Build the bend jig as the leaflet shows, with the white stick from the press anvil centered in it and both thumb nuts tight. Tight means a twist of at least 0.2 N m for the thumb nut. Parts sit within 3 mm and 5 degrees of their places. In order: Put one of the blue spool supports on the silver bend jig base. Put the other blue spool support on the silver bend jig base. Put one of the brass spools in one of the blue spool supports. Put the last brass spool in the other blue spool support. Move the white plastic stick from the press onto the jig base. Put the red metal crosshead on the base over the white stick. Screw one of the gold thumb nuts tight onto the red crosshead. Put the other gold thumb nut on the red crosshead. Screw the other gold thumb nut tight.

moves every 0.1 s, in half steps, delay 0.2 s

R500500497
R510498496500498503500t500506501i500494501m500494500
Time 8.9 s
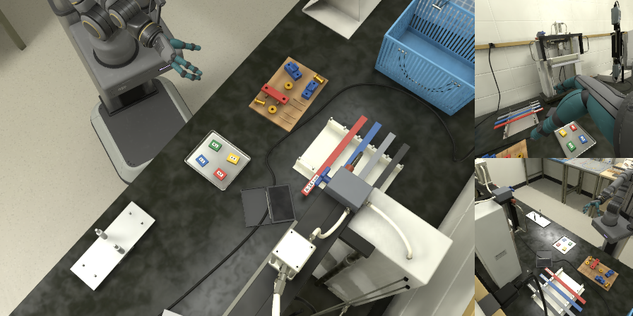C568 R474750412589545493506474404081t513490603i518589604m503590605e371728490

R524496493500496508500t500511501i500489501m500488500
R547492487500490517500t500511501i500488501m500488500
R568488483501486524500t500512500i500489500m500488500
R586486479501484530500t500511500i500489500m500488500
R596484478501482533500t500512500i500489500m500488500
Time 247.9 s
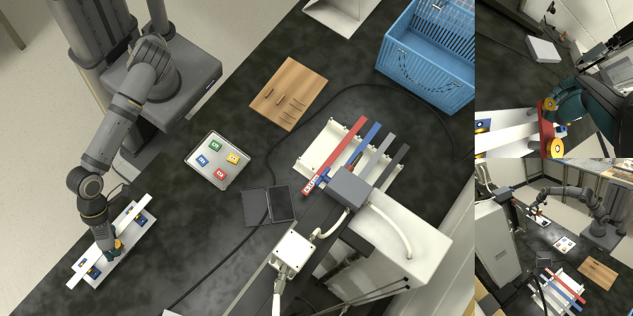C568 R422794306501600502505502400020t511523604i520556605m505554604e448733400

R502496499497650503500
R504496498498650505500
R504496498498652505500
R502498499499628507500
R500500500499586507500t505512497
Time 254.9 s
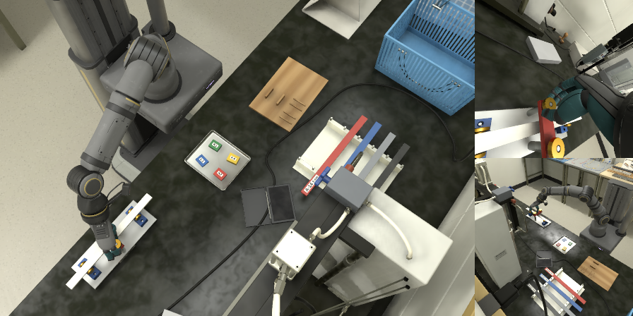C568 R422794306500600500515500401019t513524604i520556605m505555605e447732401

R499498498500552500500e550512505
R499496498498552501500
R497496499498552501500t507528488i498489496m499487494
R497496499498550501500
R496496500501542502500t511527488
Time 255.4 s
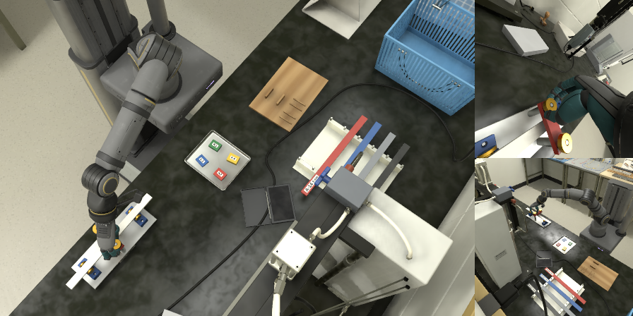C568 R423794306501600500483500401018t508525604i520555605m506556605e454733402

R496496500501534502500
R496496500501526502500
R496496500500522500500t512527488i498489496
R496496500500520500500
R496496500498518501500
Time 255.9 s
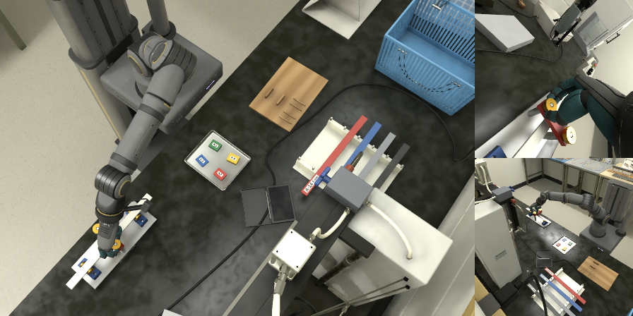C568 R423794306501600500460500408018t507525603i520555605m505556605e462737402

R496496500498514501500t513527488
hold
Rt514528488i497488496
hold
R500500500500500500500
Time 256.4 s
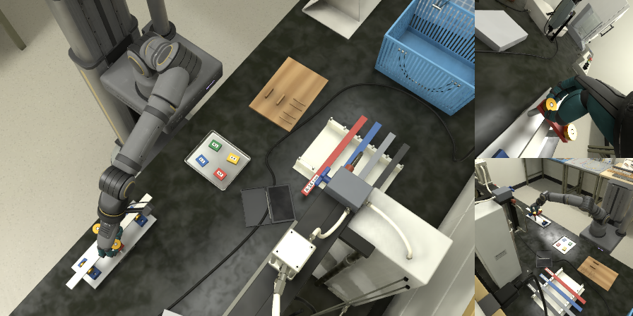C568 R423794306501600500452500412018t508525604i521554604m505556605e465739401

Rt514528488i496488496
hold
hold
hold
Rt508517495i499493498m500492497
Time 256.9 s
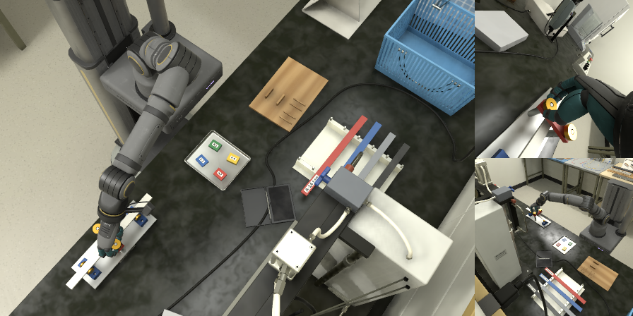C568 R423794306501600500453500412019t511524604i520555605m505556605e465739402

Rt500502500i500499500m500499500
Rt499499500i501500500m500501500
Rt499499500i500501500m500502500
Rt500499500i500502500m500502500
Rt501498500i500502500m500503500
Rt502495500i500505500m500504500
Ri500504500m500503500
Rt502497500i499501500m500501500
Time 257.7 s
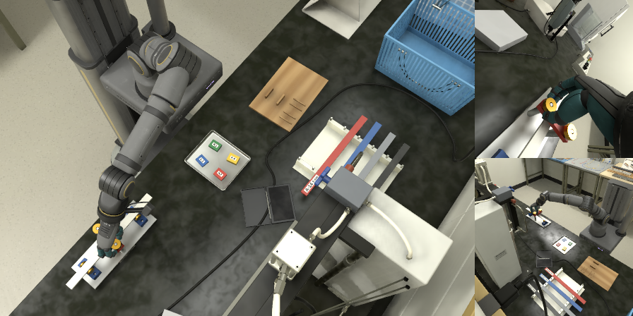C568 R423794306501600500452500412025t510521604i521558605m505559605e465739401

hold
Rt501500500
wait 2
R500476500t500495500i500506500m500505500
R501452502t500494500i500507500m500507500
R501430508496500500500
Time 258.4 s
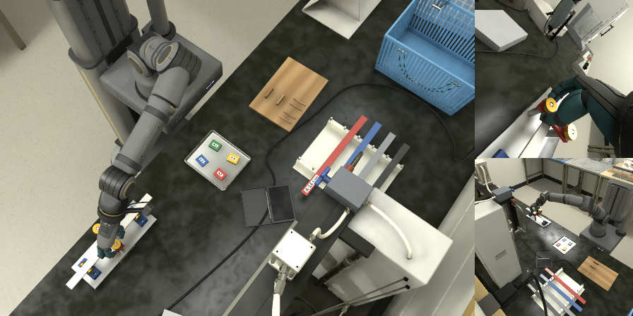C568 R423794306501600500452500412031t513517604i520561605m505561605e465739401

R501418519490500502500
R505410537479500502500
R506406556471500503500
R507404573462500503500e511446625
R505408580458500503500e511456634
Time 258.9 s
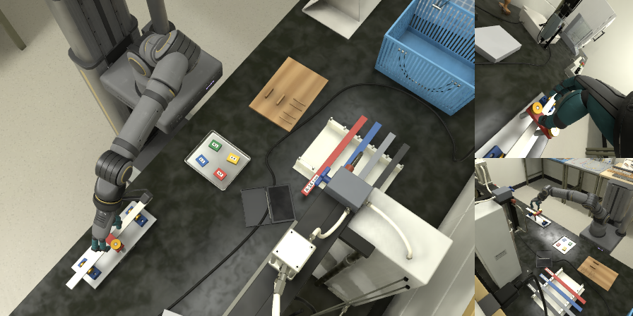C568 R423780309500600492452493412044t512512604i520567605m505568605e464734407

R505422574462500503500
R503440559470500502500
R502462536
R501480519491500499500
hold
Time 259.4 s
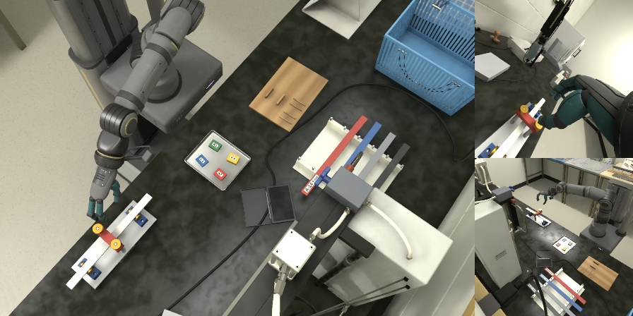C568 R425763322497595468453470417044t512511604i520567605m505568605e467726430

hold
R500498500
hold
hold
hold
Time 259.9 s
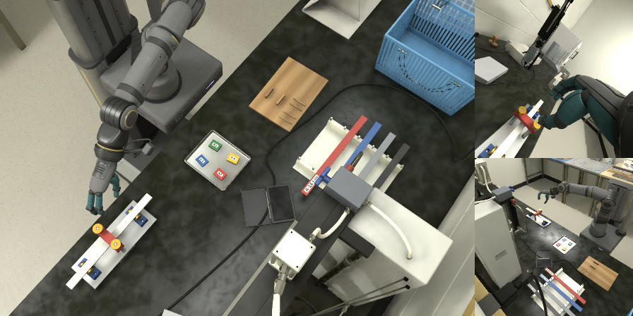C568 R425762324498594465453468418044t512511604i520567605m505568605e467726434

hold
hold
hold
hold
hold
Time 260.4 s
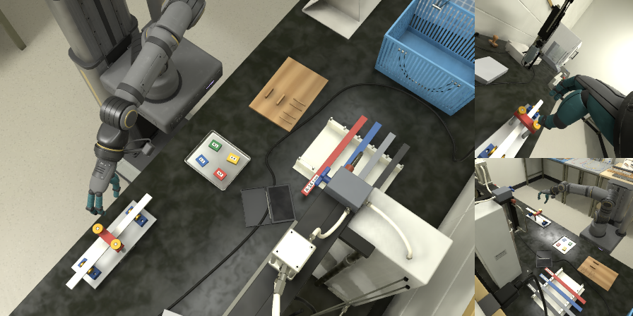C568 R425762324498594465453468418044t512511604i520567605m505568605e467726434

done
